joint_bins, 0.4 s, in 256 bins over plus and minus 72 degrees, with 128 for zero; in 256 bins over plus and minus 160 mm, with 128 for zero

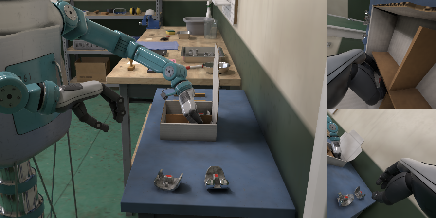R joints 27 60 -25 132 67 -36 2, 440 -143 1103, 37 44 -82, 53 63 57, 19, tips 15 30 125, 21 64 126, 4 64 125. L joints 32 65 -45 96 84 -30 -74, 517 347 902, 55 16 -82, -29 96 0, 4, tips 18 -33 107, 18 -59 109, 7 -45 63. Torso joints 365. Base. Camera 815 -790 1400, -34 88 -34, 93 36 -1

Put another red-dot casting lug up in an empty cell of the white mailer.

128 128 128 128 128 128 128 49 128 128 128 128 128 128 128 128 128 128 128 128 128 128 128 128 17 127 145 138 124 112 138 128 128 128 128 128 128 128
